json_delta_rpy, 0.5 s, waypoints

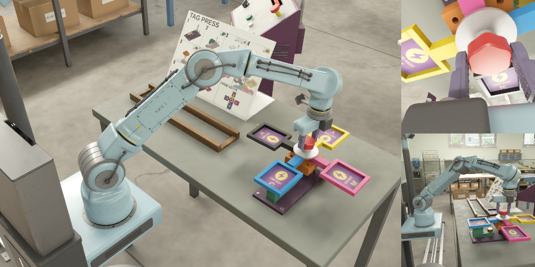R 556 -378 143, 0 0 -100, -98 19 0, 44. Base. Camera -394 -836 952, 56 55 -62, 70 -72 0

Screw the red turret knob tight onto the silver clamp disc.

{"arm": {"position": {"x": -17.7, "y": -16.4, "z": -1.1}, "rotation": {"roll": 0.0, "pitch": -0.3, "yaw": -67.7}, "grip": 0.48}, "base": {"forward": 0.0, "left": -0.1, "turn_left": 0.0}}
